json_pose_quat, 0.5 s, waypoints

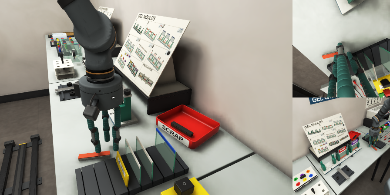R 495 -252 36, -1 0 -100, 97 24 -1, 40. Base. Camera 410 -656 399, 40 79 -47, 90 -44 2
{"arm": {"position": [0.495, -0.252, 0.036], "rotation": [0.002, -0.617, -0.787, 0.003], "gripper": 0.040}, "base": [0.000, 0.000, 0.000]}

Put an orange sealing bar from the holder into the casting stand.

{"arm": {"position": [0.461, -0.258, 0.044], "rotation": [-0.002, -0.611, -0.792, -0.007]}}
